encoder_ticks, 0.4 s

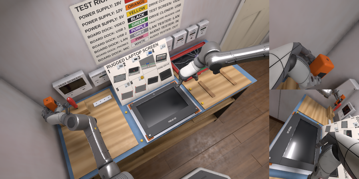R joints 95 56 -94 99 110 -45 -20, 677 -133 962, 0 -14 -99, 28 95 -14, 71, tips 9 -10 133, 16 107 136, 6 47 80, -11 43 72. L joints 49 38 -16 48 -18 -44 143, 906 592 1016, 94 3 -34, 3 -100 0, 36, tips 14 -23 134, 24 -75 135, 6 -75 135, -12 -76 131. Torso joints 680. Base. Camera 339 297 1726, 51 -17 -85, -46 -88 -10
3128,2686,976,3171,3303,1537,1820,71,9,-10,133,16,107,136,6,47,80,-11,43,72,2611,2477,1863,2593,1841,1543,3673,36,14,-23,134,24,-75,135,6,-75,135,-12,-76,131,680,0,0,2048

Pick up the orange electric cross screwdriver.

3129,2687,976,3174,3302,1538,1822,70,9,-10,133,16,112,134,6,47,80,-11,43,72,2559,2527,1883,2804,1933,1419,3585,21,18,-67,116,22,-49,126,6,-62,131,-11,-69,129,680,0,0,2048
